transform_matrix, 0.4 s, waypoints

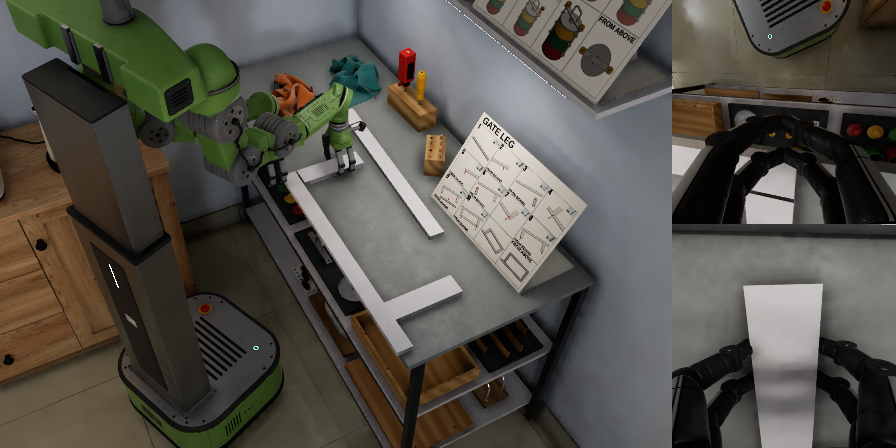R 580 -134 14, 1 -1 -100, -40 -92 0, 52, tips 19 -33 146, 18 35 146, -18 35 146, -18 -33 145. L 395 -35 16, -9 -19 -98, 39 90 -21, 0, tips 18 2 144, 18 -6 145, -18 -4 145, -18 4 146. Base. Camera -651 -1179 1463, 52 45 -73, 65 -76 -1
right matrix: 0.916 -0.401 0.005 0.580 -0.401 -0.916 -0.005 -0.134 0.007 0.002 -1.000 0.014; gripper: 0.052; thumb: 0.019 -0.033 0.146; index: 0.018 0.035 0.146; middle: -0.018 0.035 0.146; ring: -0.018 -0.033 0.145
left matrix: -0.917 0.390 -0.090 0.395 0.400 0.898 -0.186 -0.035 0.008 -0.206 -0.978 0.016; gripper: 0.000; thumb: 0.018 0.002 0.144; index: 0.018 -0.006 0.145; middle: -0.018 -0.004 0.145; ring: -0.018 0.004 0.146
base: 0.000 0.000 0.000

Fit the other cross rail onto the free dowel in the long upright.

right matrix: 0.915 -0.403 -0.003 0.569 -0.403 -0.915 -0.002 -0.129 -0.002 0.003 -1.000 0.010; gripper: 0.037; thumb: 0.019 0.012 0.123; index: 0.018 -0.027 0.108; middle: -0.018 -0.027 0.107; ring: -0.018 0.027 0.107
left matrix: -0.916 0.391 -0.085 0.402 0.401 0.896 -0.193 -0.039 0.000 -0.211 -0.978 0.020; thumb: 0.019 -0.039 0.105; index: 0.018 0.046 0.085; middle: -0.018 0.049 0.081; ring: -0.018 -0.050 0.082
